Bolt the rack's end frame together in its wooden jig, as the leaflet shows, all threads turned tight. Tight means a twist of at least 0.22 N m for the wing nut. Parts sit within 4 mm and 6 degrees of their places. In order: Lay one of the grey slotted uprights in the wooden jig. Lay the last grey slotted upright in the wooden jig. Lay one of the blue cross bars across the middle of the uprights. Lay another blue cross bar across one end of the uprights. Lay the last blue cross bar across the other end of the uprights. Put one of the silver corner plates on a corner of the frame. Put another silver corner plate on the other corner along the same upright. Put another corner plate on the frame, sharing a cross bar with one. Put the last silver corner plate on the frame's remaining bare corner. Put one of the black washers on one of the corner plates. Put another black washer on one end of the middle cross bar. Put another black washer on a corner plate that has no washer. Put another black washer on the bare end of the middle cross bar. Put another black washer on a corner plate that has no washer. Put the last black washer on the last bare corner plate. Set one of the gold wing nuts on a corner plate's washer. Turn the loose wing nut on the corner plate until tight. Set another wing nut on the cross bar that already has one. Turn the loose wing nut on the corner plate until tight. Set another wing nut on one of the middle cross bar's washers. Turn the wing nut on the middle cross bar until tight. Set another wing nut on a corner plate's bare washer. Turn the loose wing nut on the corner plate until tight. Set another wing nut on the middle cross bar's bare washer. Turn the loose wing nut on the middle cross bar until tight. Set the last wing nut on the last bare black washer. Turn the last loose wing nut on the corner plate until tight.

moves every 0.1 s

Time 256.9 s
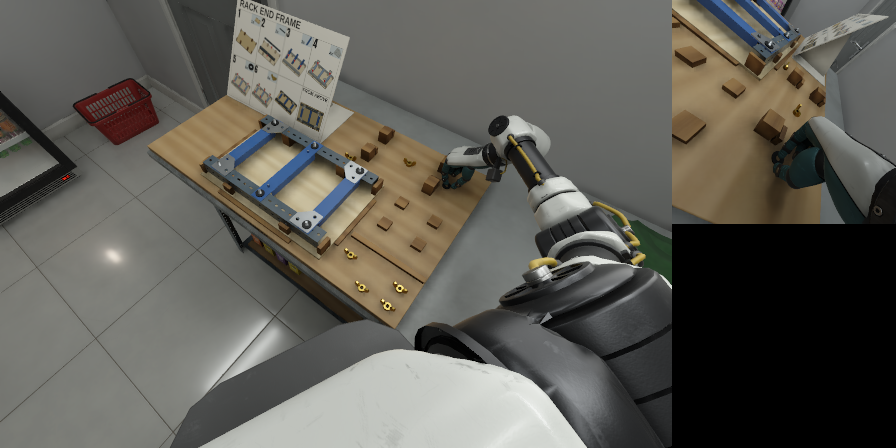C558 R580667389499600500421499562000t515536625i516558626m507543574r490540566l479539559e588598301 E474557

R508499493
R507499493
R507498493
R505498494
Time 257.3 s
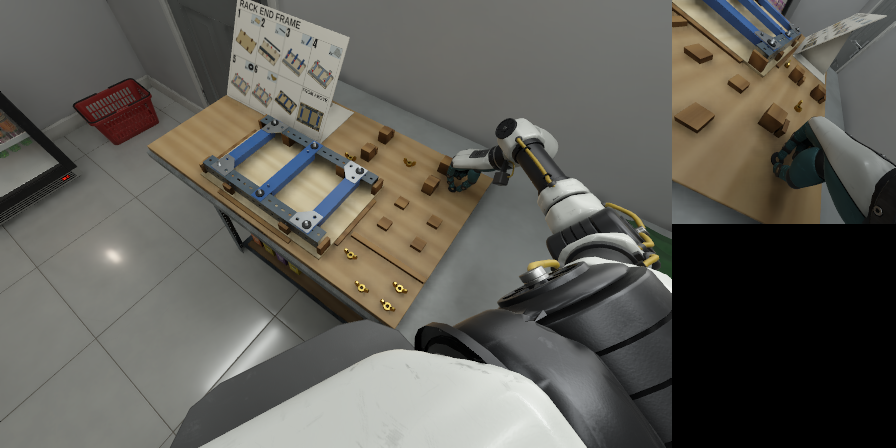C558 R583668387500600500421499562000t515536625i516557625m507543574r490540566l479539559e590596299 E474557

R502498496
R500498498i500501501
hold
hold
hold
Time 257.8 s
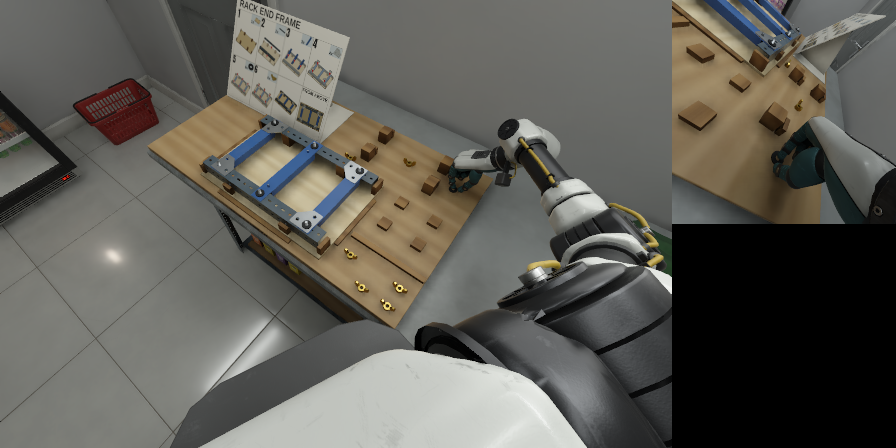C558 R584667387499600500421499562000t515536625i516557626m507543574r490540566l479539559e591596298 E474557

hold
hold
Ri499501500
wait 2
R499495499
R499492499
R499485499
R499478499
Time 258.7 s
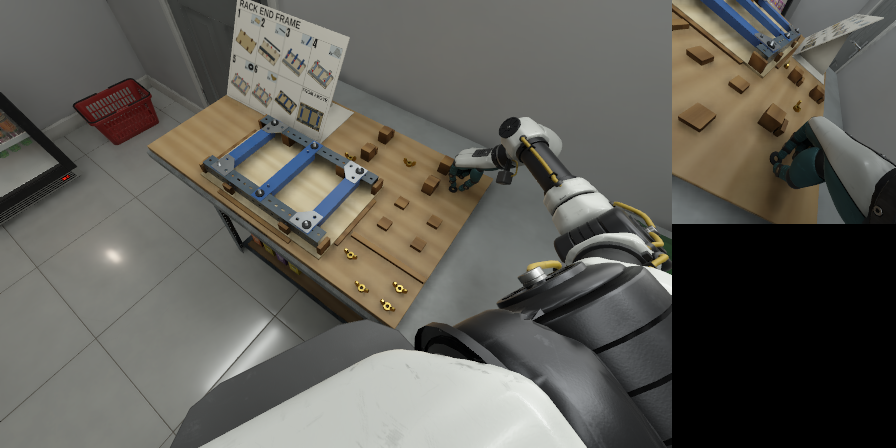C558 R584665386500600500421499562000t515536625i516558626m507543574r490540566l479539559e593595297 E474557

R499467499
R500459499
R499462499
R499471499
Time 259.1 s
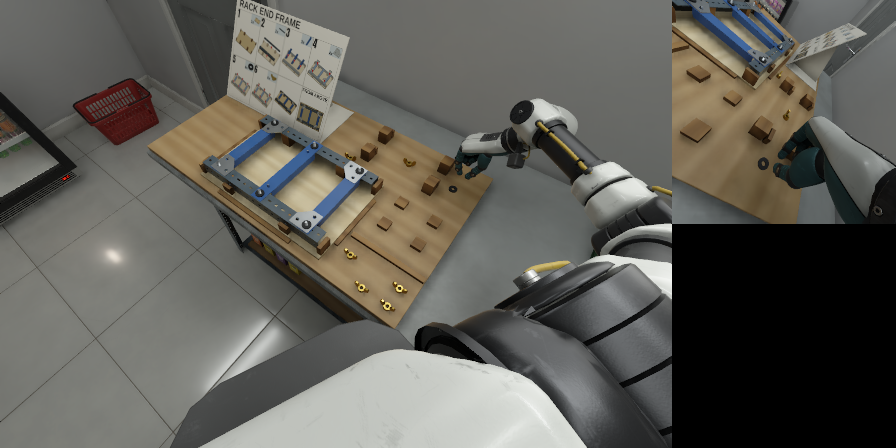C558 R584654387500600500421500562000t515536625i516558626m507543574r490540566l479539559e600585296 E474557

R498484499
hold
hold
hold
Rt500499500i500502500
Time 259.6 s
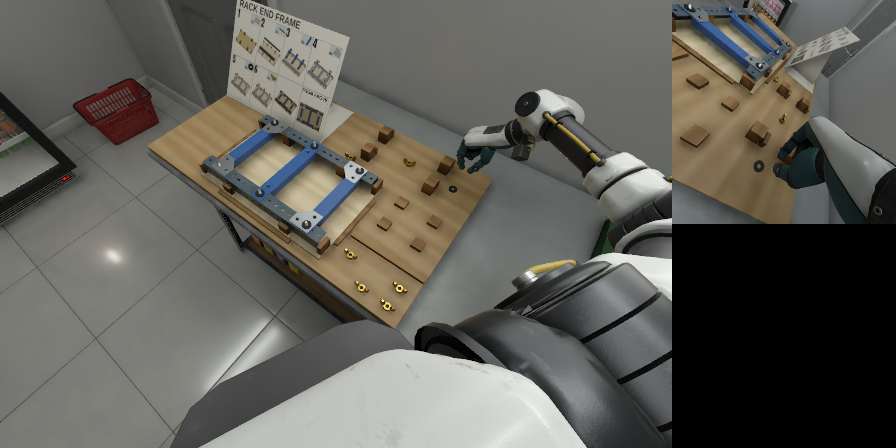C558 R584648387500600500421499562000t515536625i516558626m507543574r490540566l479539559e602582296 E474557

R499498498t500489502i499514502
Rt500472502i498530502
Rt500463500i498532500
Rt500465497i500526498
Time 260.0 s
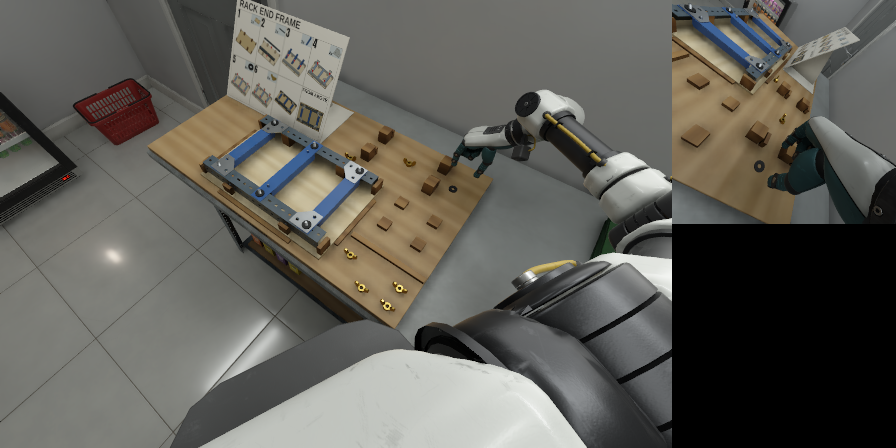C558 R584648387499600500421499562039t515511627i514585628m507543574r490540566l479539559e602582295 E474557

Ri501520496
Rt500489497
hold
hold
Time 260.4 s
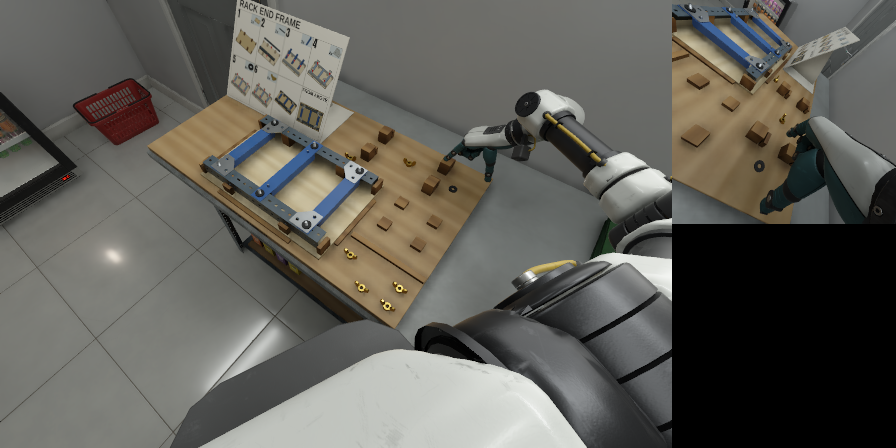C558 R584648387500600500421499562070t515489623i515604624m507543574r490540566l479539559e602582295 E474557

hold
hold
R499500499500501500500t500502501i500499501
R499509499500504500500t500515501i500488501
R499519499500509500500t500516499i500489501
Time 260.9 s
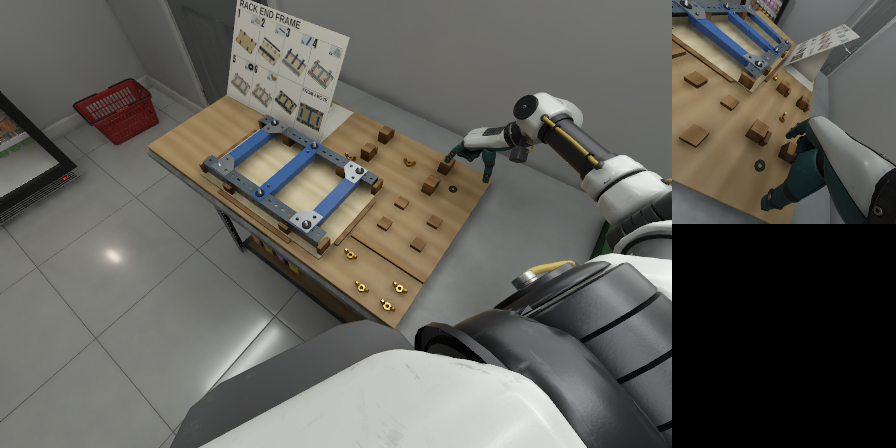C558 R584651387499600500423499564058t515497625i515596625m507543574r490540566l479539559e602583295 E474557

R498526499500516500500t500512498i500486495
R498526499500522499500t500508493i500487487
R498517499500526499500t501511486i501487483
R498507500500527499500t501510485i501490488
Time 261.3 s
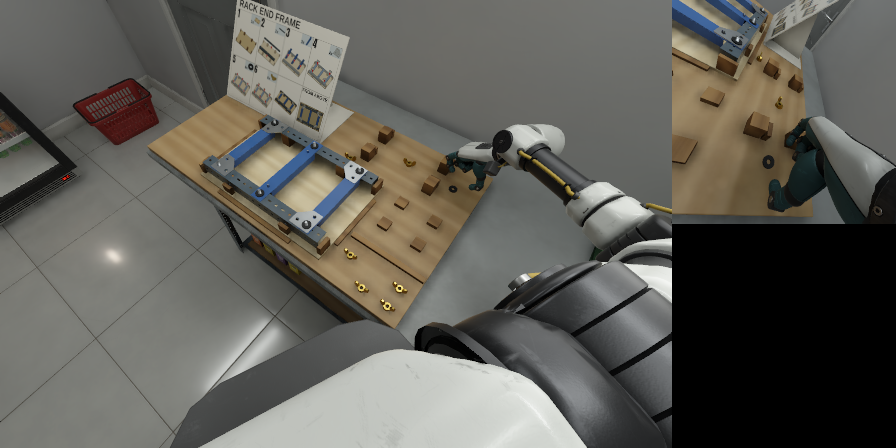C558 R583660387500600500446500584033t516513613i516578610m507543574r490540566l479539559e601589291 E474557

R498499500500527500500t502511490i502490495
R497498500500527500500t501507497i500500501
R497498500501528500500t500508498i501494498m500500499r500500498l500501499
R497498501501528500500t500503499i500496499m500500501r500500499l500501500
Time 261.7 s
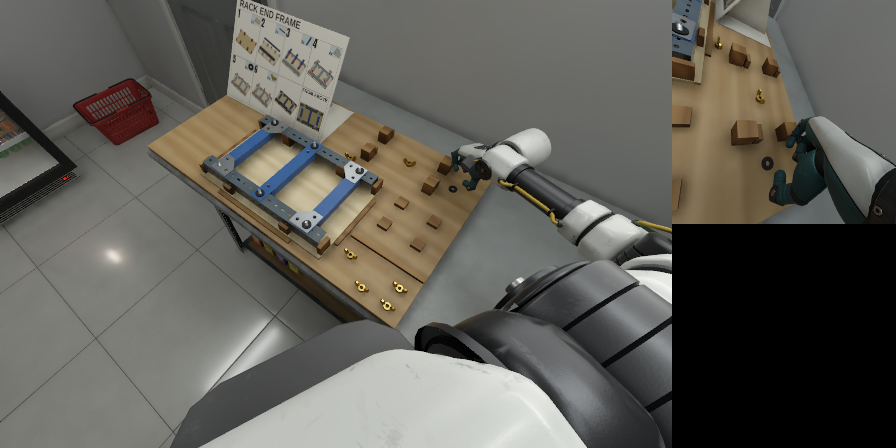C558 R583660387500600500480500598019t516523607i517571607m507543573r490540565l479539559e601592286 E474557

R498499500500527500500
R498499500500525500500t501500500i500499501r500500501l500500501
R498501500500520499500t500502500
R498504500500514499500t500508498i501491497m500500498r500500499l500500499
